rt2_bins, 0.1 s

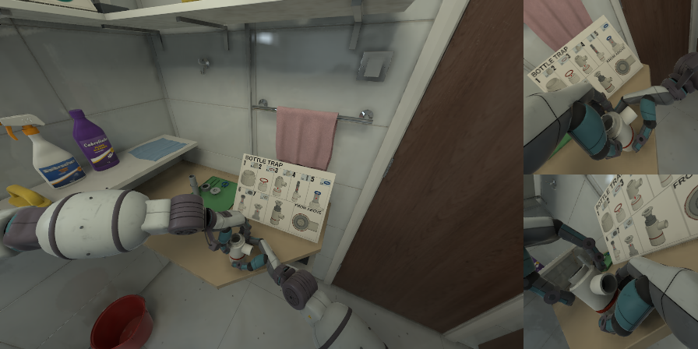R 573 151 26, -3 95 -31, 100 3 0, 58, tips 23 19 153, 31 96 155, 7 98 154. L 569 158 110, 0 0 -100, -86 51 0, 60, tips 22 -20 153, 34 -102 155, 9 -100 155. Base. Camera 211 12 660, 81 11 -57, 14 -99 0

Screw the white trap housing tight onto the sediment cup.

0 128 128 128 128 128 128 162 128 128 128 128 128 128 128 128 128 128 128 128 128 128 103 165 128 123 127 128 130 128 128 130 128 128 128 128
